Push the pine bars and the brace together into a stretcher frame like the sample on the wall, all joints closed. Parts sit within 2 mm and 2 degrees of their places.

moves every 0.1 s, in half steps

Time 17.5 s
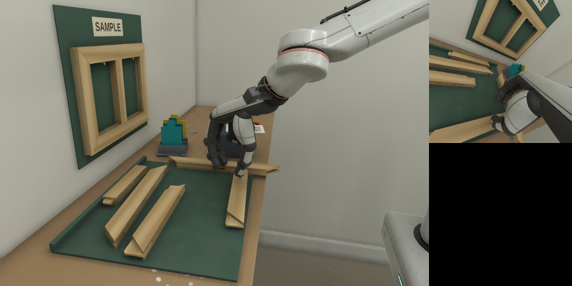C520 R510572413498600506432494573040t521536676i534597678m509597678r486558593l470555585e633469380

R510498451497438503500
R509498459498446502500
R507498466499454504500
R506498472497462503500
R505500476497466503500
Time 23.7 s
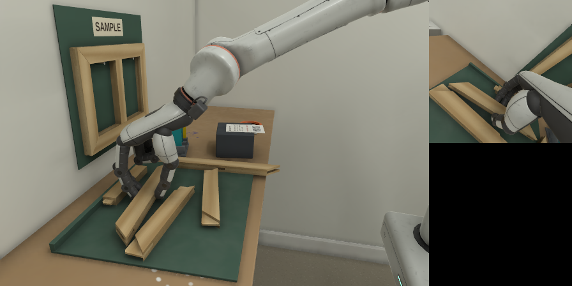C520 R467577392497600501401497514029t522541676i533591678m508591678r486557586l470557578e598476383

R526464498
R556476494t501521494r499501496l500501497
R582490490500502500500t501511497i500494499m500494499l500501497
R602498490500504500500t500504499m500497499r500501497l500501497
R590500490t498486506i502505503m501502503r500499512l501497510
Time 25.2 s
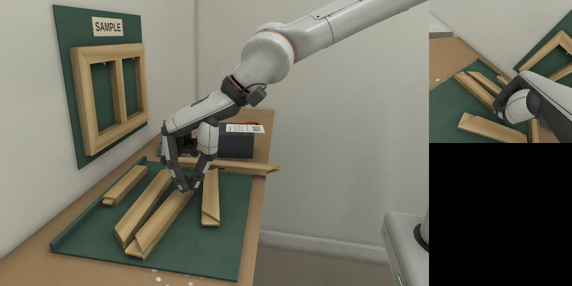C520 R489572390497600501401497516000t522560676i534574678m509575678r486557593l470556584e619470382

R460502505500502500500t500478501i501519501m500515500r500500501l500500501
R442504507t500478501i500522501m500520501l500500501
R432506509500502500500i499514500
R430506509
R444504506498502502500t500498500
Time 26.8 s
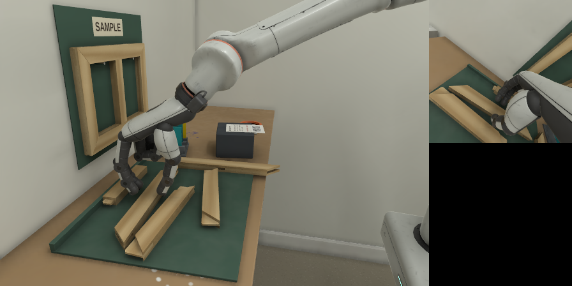C520 R468576392497600500402497518037t522538676i533596678m509596678r486557594l470556585e599475383

R502508502r500500501
R502510502
R502510502i500499500
R502508500
R502508500
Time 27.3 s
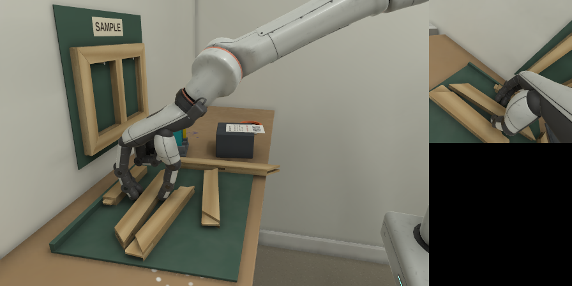C520 R467578392497600500402497518038t521537677i533596678m509596678r486557594l470556585e598476383

R502508500
R502508502
hold
hold
hold
Rt500504500i500496500m500496500
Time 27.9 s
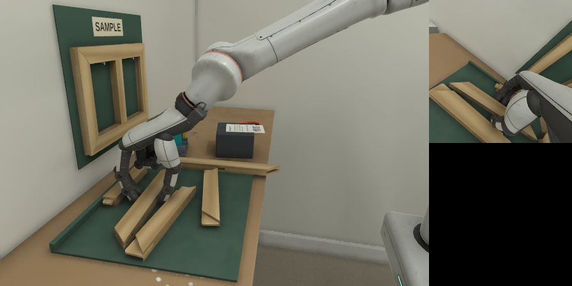C520 R467580392497600500402497518038t521537677i533596678m509596678r486557594l470556585e598476383

Rt500505500i500495500m500495500
Ri500495500m500495500
Rt500499500i500499500m500495500
Rt500506499i500497499m500497499r500500499l500500499
Rt501515496i499493498m499494497r500500496l500500497
Rt502524493i499490497m499492496l500500496
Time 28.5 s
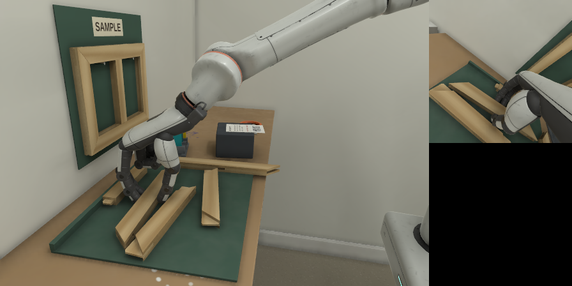C520 R467580392497600500402497518031t521539677i533591678m509591678r486557594l470556584e598476383

Ri499490497m499491496r500500496
R502492500t502522494i499489497m500490496r500500496l501501496
R502478500r500500496
R506464501r500501496l501501497
R514460499r500501496l500501497
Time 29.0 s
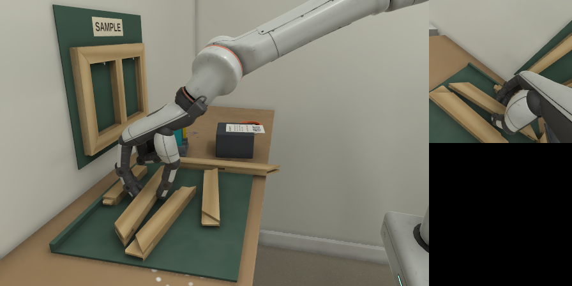C520 R468576392497600500402497518029t521541676i534591678m509591678r486557586l470557578e599475383

R530464497
R558478495r500501496l500501497
R586490491
R602496490r499501497l500501497
R610498488
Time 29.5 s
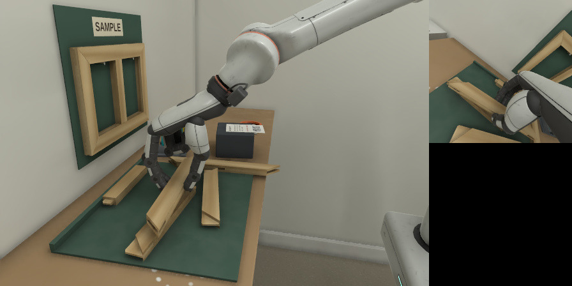C520 R485572390496600500402496518029t521541676i534591678m509591678r486558581l470558574e617470382

R612500488r499502498l500501498
R612500488499502496500
R604500489
R588506491r500502499
R560518493
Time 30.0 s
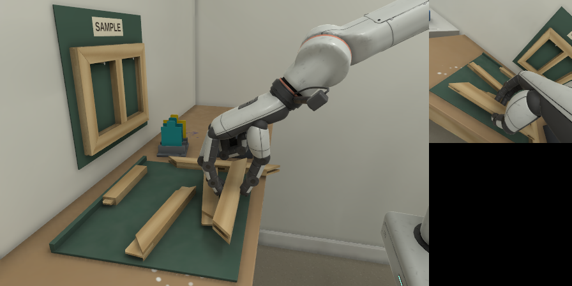C520 R513572387496600500402496519029t521541676i534591678m509591678r486560579l469559572e644470380

R534528497
R512536499
R504532501
R500518500
R500504500
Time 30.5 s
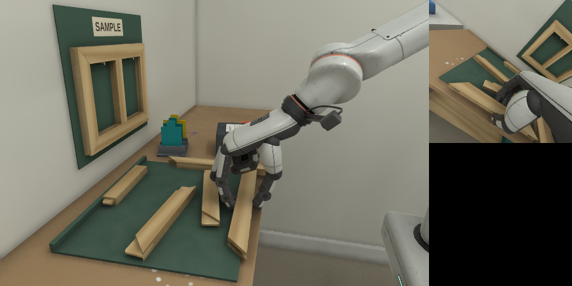C520 R517579386497600500402497519029t521541676i534591678m509591678r486561579l469559572e645470380

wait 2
R500500502t501515496i499492498m500493498
Rt500503499i500498499m500498499
Rt500499500i500501500m500501500
Rt500499500i500502500m500501500
R502496500t500499500i500502500m500502500
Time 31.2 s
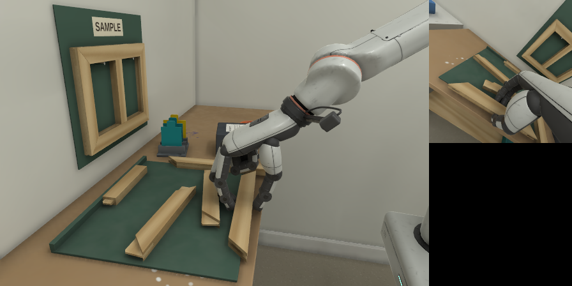C520 R517580386498600500402498519033t521539677i534592678m509593678r486561579l469559572e644470380

R502492500t500498500i500503500m500503500
R500474500t500496500i500504500m500505500r500499502l500499502
R495460503r500495505l501497507
R466462514500500502500t500498500m500502500r500497509l500498505
R430476526501500504500r500499505l501497505
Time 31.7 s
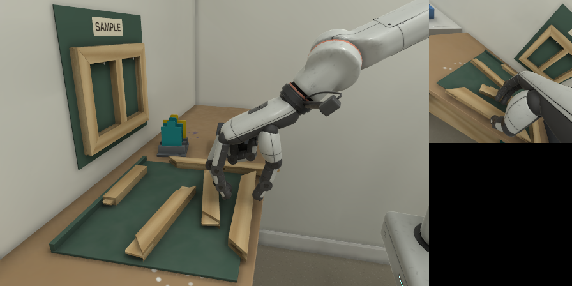C520 R514573387497600500402497519041t521535676i534597678m509598678r486557585l469557577e645470380

R392490538501500506500r500500503l501499506
R367496546502500508500r500500503
R354500553502500508500l500501504
R354500553502500510500r500500503l501500503
R356498552503502512500r500500503
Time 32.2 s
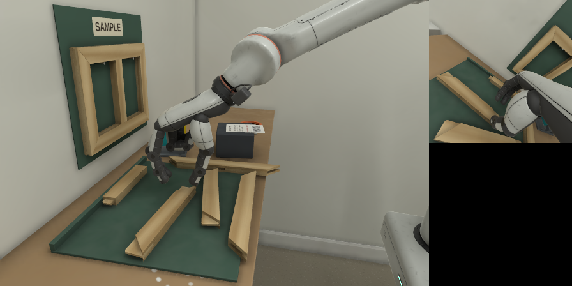C520 R479572399493600501402493519041t521535676i534597678m509598678r486557590l469556584e612471383

R368500550503502512500r500500503
R398508539502502510500r500500503
R434518525502500510500
R468522511
R491524506
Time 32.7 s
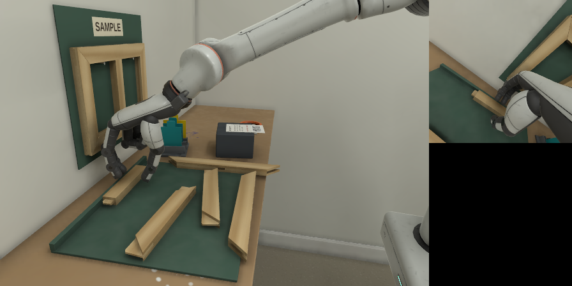C520 R455575408488599502403488519041t521535676i534597678m509598678r486557594l470555585e591479388

R506516501
R512506499
R520500496
R526500496m499499500
R528500496499502494500i499500500
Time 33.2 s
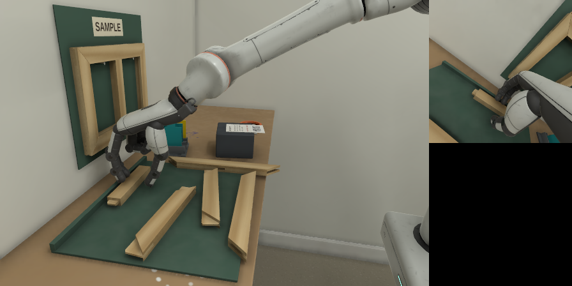C520 R458578407486599503403486519041t521535676i534597678m509598678r486557594l470555585e594478387

R526498496497500488500
R518496496498500480500i499501500
R512496497496500474500
R510496498494500473500
R514498499494500475500
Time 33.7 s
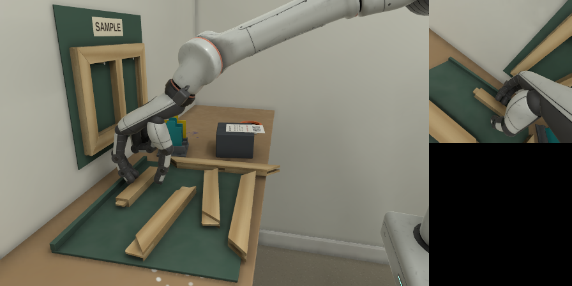C520 R463576406503600500402503520042t521535676i533598678m508598678r486557594l470555585e591479388

R524500497496500482500
R534502495498498490500i501499500
R543502492499498494500m501498499
R543502492
R543502492
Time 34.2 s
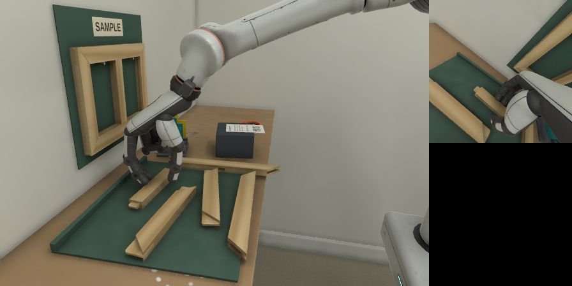C520 R471576405511599498402512519041t521535676i534598678m509597677r486557594l470555585e595477387

R538502494m500499500
R526492498500504498500m500500501
R513484503500506498500
R503484503m500501500
hold
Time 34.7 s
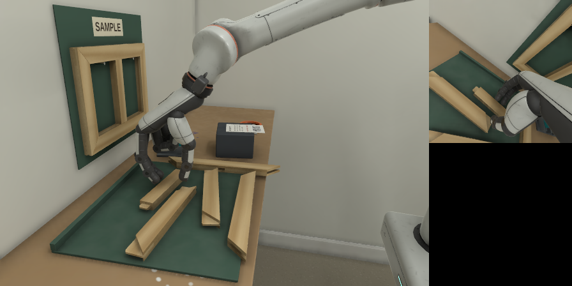C520 R477574404512599497403512522041t521535676i534597678m509597678r486557594l470555585e600475386

hold
hold
R518498517500524502500
R536496533501546506500
R546494541504558507500
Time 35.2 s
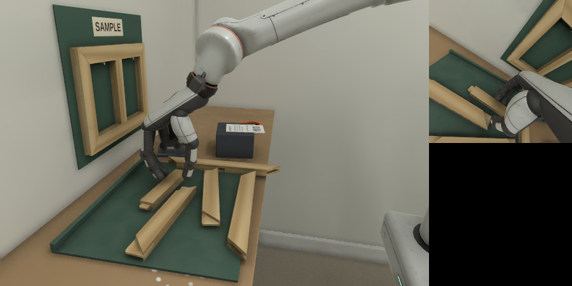C520 R480574408510599496408511537041t521535676i534597678m509598678r486557594l470555585e603474385

R546494543503560505500
R546496543505562503500
R552496548507570503500
R554496552509578502500
R560496557509582502500
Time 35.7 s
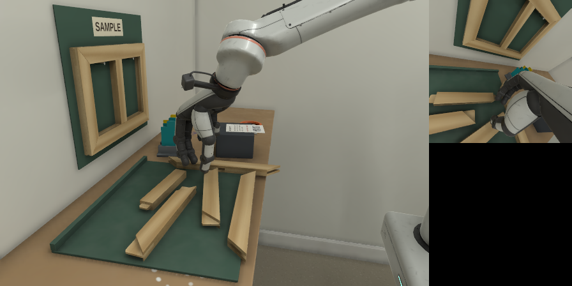C520 R493573420502600495448505585041t521535676i534597678m509598678r486557594l470555585e610472384

R560496557508582500500
R555496553510578498500
R549500547509570496500
R536508535507552496500
R523512522503532497500
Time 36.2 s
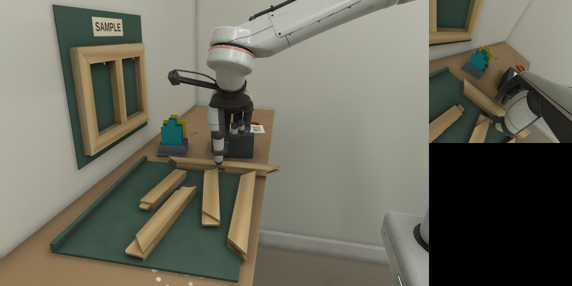C520 R505572433499600501508499600041t521535676i534597678m509598678r486557594l470555585e604474384

R510510510
R505504503502504498500
hold
R502498500
hold
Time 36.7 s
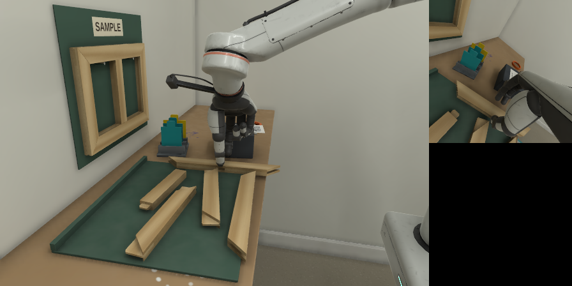C520 R507574435500600503518497598041t521535676i534597678m509598678r486557594l470555585e602474385

hold
R497490495500492500500
R489484488498484500500
R478486476498470500500
R470494468496458501500
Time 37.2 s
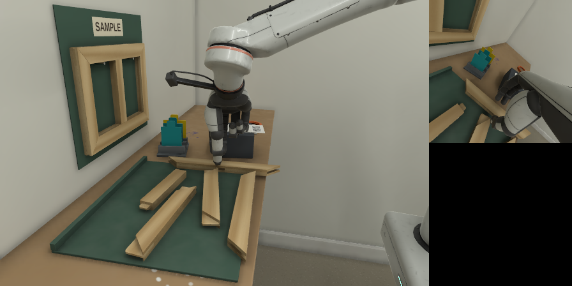C520 R503572431500600502501498600041t521535676i534597678m509598678r486557594l470555585e604474384

R462496459496446501500
R458496456496440501500
R455498453496438499500
R455498453494438499500
R455496453494440501500
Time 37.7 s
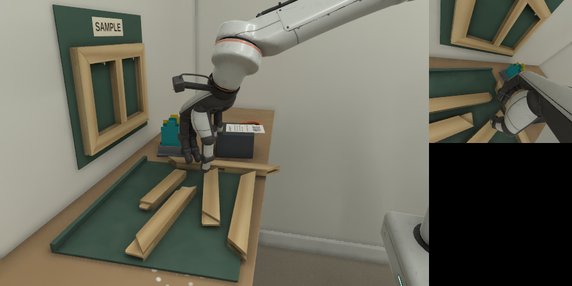C520 R491572418503600498448503585041t521535676i534597678m509598678r486557594l470555585e608472383

R453496453494440501500
R453496453494438499500
R453496455496438499500
R458498458496444501500
R466500465496454501500
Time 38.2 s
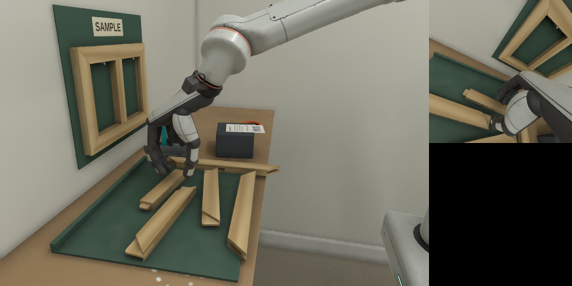C520 R479572406508600498411507546041t521535676i534597678m509598678r486557594l470555585e604473384

R477504478496468501500
R487510488496482501500
R495516495
R502516498
R506512499
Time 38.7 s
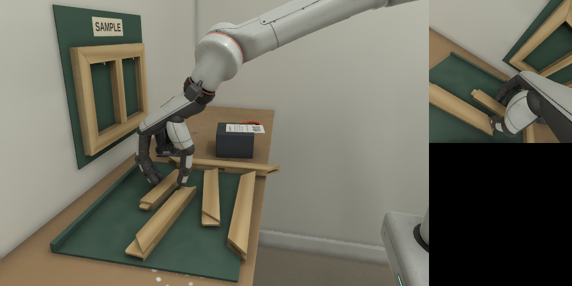C520 R476576403508600498407508535041t521535676i534597678m509598678r486557594l470555585e601475385

R508502498
R512498497
R512496497
R508486498
R505476503
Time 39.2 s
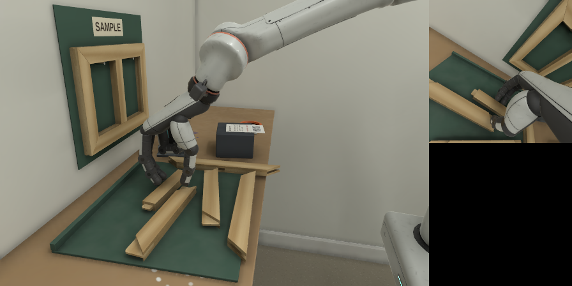C520 R478574403508600497407508535041t521535676i534597678m509598678r486557594l470555585e603474384

R509476512500512500500
R519486522500526502500
R534494533501542504500
R544496543503556503500
R550498550505564503500
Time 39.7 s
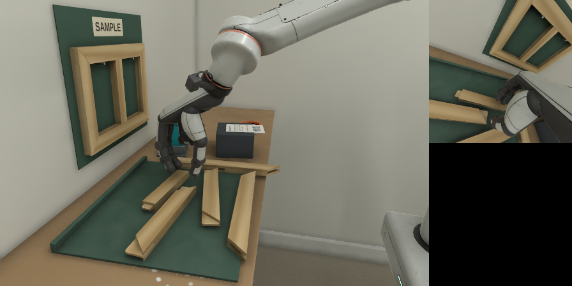C520 R485572411503600496425505566041t521535676i534597678m509598678r486557594l470555585e608472384

R550498552504566501500
R550500552506568501500
R550500552506568501500
R552500552508568498500
R550500552508566498500
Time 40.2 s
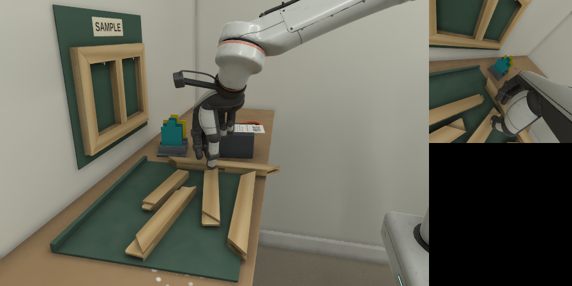C520 R499572425499600499478501598041t521535676i534597678m509598678r486557594l470555585e609472383

R548500549506564499500
R543502546505558497500
R532508534505542497500
R519516520503524497500
R510510510502512498500
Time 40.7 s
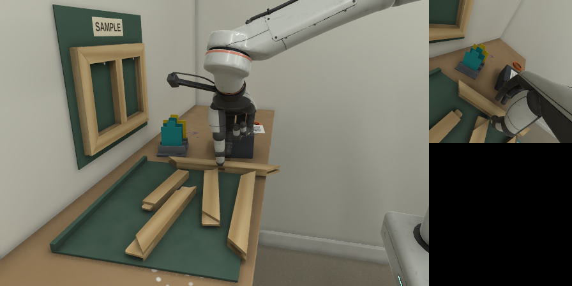C520 R507574434500600503516497599041t521535676i534597678m509598678r486557594l470555585e603474384

R505504503
hold
hold
hold
R499496506510500498500
R499496513518502496500
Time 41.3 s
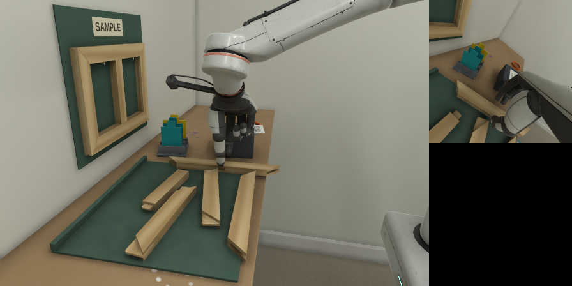C520 R507574435501600506517494598041t521535676i534597678m509598678r486557594l470555585e601474384

R498504509516502497500
R501514506508500498500
R502514500
R501510496
R499504488
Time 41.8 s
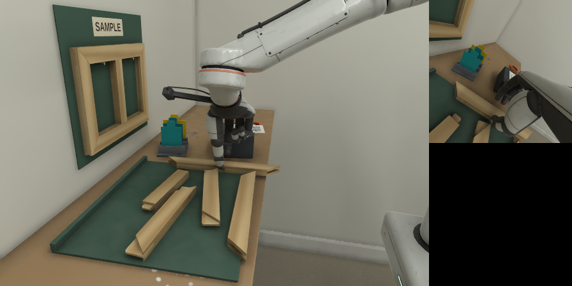C520 R507576436503599513517487598041t521536676i534597678m509598678r486557594l470555585e598475384

R500502484
R500502482
R499500486t500498501
R501496496496500501500
R506492507490500502500t501498501
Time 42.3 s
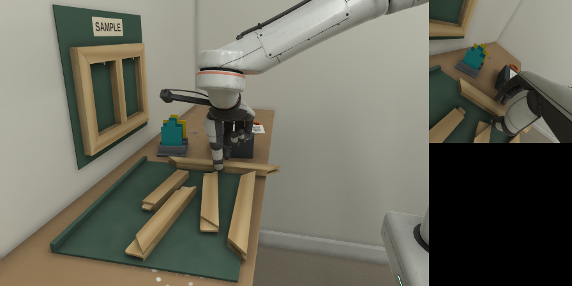C520 R506576432503599512517487598041t521536677i534597678m509598678r486557594l470555585e598476383

R507490513486500503500
R507490513486500503500t500500499
hold
R505496503
R502498500500500500500
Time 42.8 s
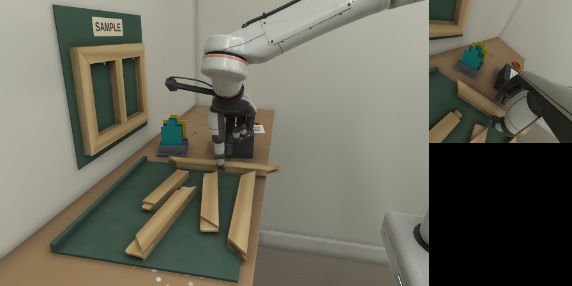C520 R507575434501600503517497598042t521535676i534597678m509598678r486557594l470555585e601475385

hold
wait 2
R502502502
R502506502t500506499i499497499m499497499r500500498l500500498
R500508502t500501500i500499500m500498500r499500500l500500499
R500510500t500504500i500498500m500498500r500500499
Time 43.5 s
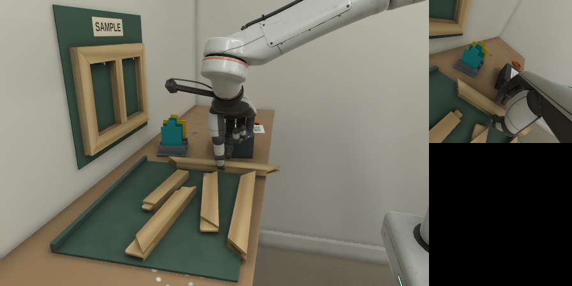C520 R507576434501600503518497598038t521537676i533596677m509596677r486557593l470555584e601475385

R502510500t501510498i499495499m500495499r500501497l500501497
R502510500t500501500i500499500m500499500r500500501l500500501
R502508500t500497501i500502501m500502501
R502510500t499493502
R502508500t500496501
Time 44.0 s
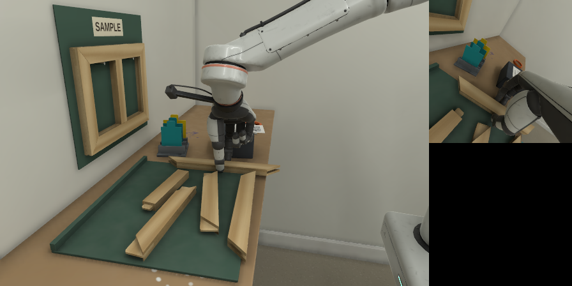C520 R507579434501600503518497598037t521538677i534596678m509596678r486557594l469555585e599475385

Rt500499500
hold
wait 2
Rt500505500i500494500m500494500
hold
Rt500505500i500493500m500494500
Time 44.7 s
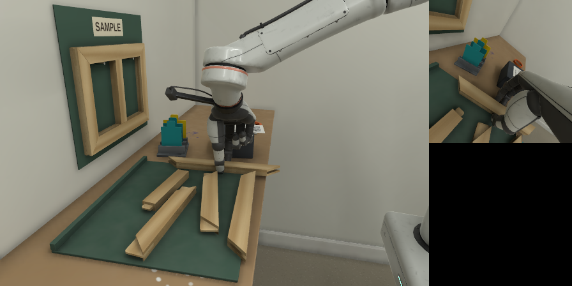C520 R507580434501600503517497598032t521539677i534592679m509592678r486557594l469555585e599475385

Rt500503499i500497499m500498499
Rt501512497i499494498m500495498r500501497l501501497
Rt502521494i499491497m499491496r500500496l501501496
R502488502t502523494i498489497m499490496r500500496
R502470502t502523494i498488497m499489496r500500496l501501496
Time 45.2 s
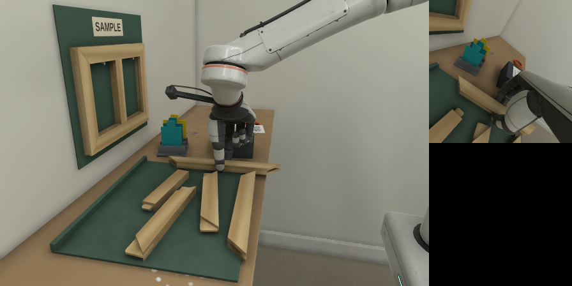C520 R507578434501600503517497598029t521541676i534591678m509591678r486557590l470556581e600475385

R495460497500496500500r500500496
R488462490500488500500r500501496l501501497
R473474479500472500500i499488496r500501496l500501497
R456486469500456500500
R442494460500444500500r500501496l500501497
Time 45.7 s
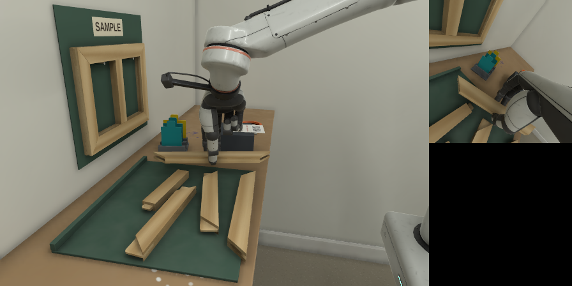C520 R499572429501600504492497600029t521541676i534590678m509591678r486558584l470558576e603474384

R437498455498440502500
R434498453498436502500r500501496l500501497
R435498455498436502500
R435498455498438502500r499502498
R434498453499436504500
